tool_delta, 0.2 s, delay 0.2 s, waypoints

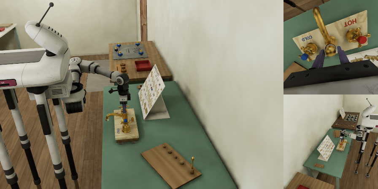R -140 885 1453, 0 100 0, -2 0 100, 41. Base. Camera 1027, -1 47 88, 100 3 0

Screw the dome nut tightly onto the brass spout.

R500500500500500447500 B500500500
